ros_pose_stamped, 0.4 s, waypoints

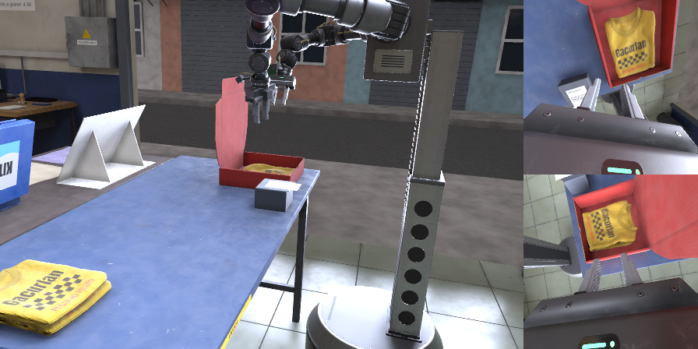R 514 -178 1102, -1 51 -86, 100 3 0, 36. L 482 172 1084, 2 -23 -97, -41 -89 20, 36. Base. Camera 11 1652 1331, 28 -92 -28, -95 -31 4
right_pose: {position: {x: 0.5141, y: -0.1783, z: 1.1023}, orientation: {x: -0.672, y: -0.692, z: -0.185, w: 0.188}}
right_gripper: {position: 0.0360}
left_pose: {position: {x: 0.4823, y: 0.1715, z: 1.0842}, orientation: {x: 0.971, y: -0.209, z: 0.033, w: 0.109}}
left_gripper: {position: 0.0363}
base: {forward: 0.0000, left: 0.0000, turn_left: 0.000}

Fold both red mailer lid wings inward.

right_pose: {position: {x: 0.5527, y: -0.1957, z: 1.1406}, orientation: {x: -0.666, y: -0.689, z: -0.197, w: 0.205}}
left_pose: {position: {x: 0.5069, y: 0.1927, z: 1.1203}, orientation: {x: 0.890, y: -0.418, z: 0.098, w: 0.155}}
